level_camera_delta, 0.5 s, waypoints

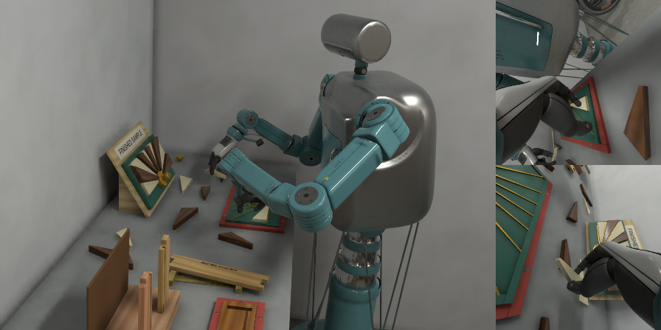R -66 698 1875, -24 95 20, -64 0 -77, 8, tips 15 31 124, 15 64 125, 7 45 63. L 52 681 1519, -24 87 43, -90 -4 -43, 24, tips 15 -20 124, 15 -73 125, 7 -44 74. Base. Camera 1529, 2 34 94, 100 -7 0

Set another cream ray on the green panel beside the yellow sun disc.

R554500423500457500492t501505499i501496499m500499502 L474494445498457501499t500500500i500501500m500500500 B500500500
